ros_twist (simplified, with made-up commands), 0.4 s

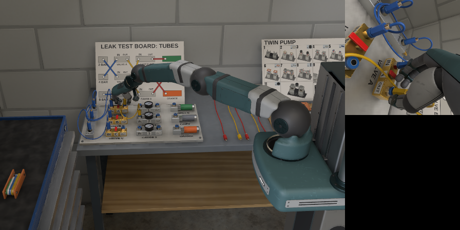R 594 -626 866, -15 -43 -89, 95 -30 -1, 25, tips 15 27 124, 23 68 125, 7 65 125. Base. Camera 478 1038 1797, -5 -85 -52, -100 6 0

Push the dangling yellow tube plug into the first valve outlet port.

twist: {linear: {x: -0.006, y: -0.008, z: 0.015}, angular: {x: -0.16, y: 0.03, z: 0.13}}
gripper: {position: 0.023}
thumb: {thumb_x: 0.000, thumb_y: 0.000, thumb_z: 0.000}
index: {index_x: 0.000, index_y: -0.011, index_z: 0.000}
middle: {middle_x: 0.000, middle_y: 0.000, middle_z: 0.000}
cmd_vel: {linear: {x: 0.000, y: 0.000}, angular: {z: 0.000}}
